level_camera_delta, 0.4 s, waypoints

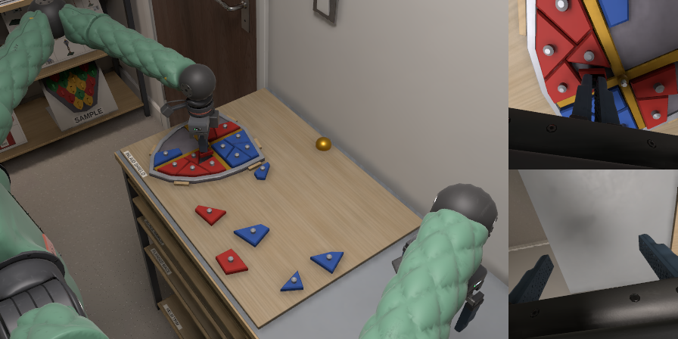R 286 812 522, 0 100 0, -59 0 81, 110. L -146 1019 1130, 0 100 0, 7 0 100, 6. Base. Camera 1084, -1 70 71, 100 1 0

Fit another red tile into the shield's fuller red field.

R500500500 L501513500500503500494 B500500500
